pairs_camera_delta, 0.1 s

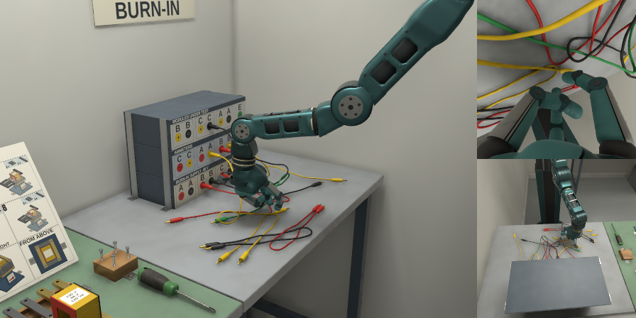R 86 128 1295, 50 67 54, 71 -68 18, 29, tips 0 30 107, 17 10 153, -17 10 153. Base. Camera 1441, -1 -94 -34

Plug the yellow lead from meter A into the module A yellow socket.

position x=+0 y=+0 z=+0 rotation rx=+0.0 ry=+0.0 rz=-0.1 grip=-1 thumb thumb_x=+0 thumb_y=+0 thumb_z=-1 index index_x=-1 index_y=+0 index_z=+0 middle middle_x=+0 middle_y=+0 middle_z=+0 | base forward=+0 left=+0 turn_left=+0.0
